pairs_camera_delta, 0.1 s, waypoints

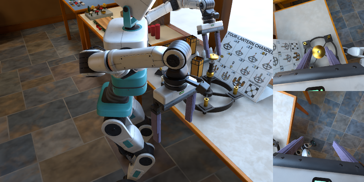R 118 116 778, 5 81 59, -79 39 -47, 128. L 411 -194 1304, 19 96 20, -94 24 -24, 56. Base. Camera 1701, -5 -81 -59

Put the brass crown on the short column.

R: position x=+0 y=+0 z=-1 rotation rx=-0.4 ry=-0.3 rz=-0.2 | L: position x=+0 y=+3 z=+3 rotation rx=+0.3 ry=-0.2 rz=+0.3 grip=-10 | base forward=-1 left=+0 turn_left=+0.0
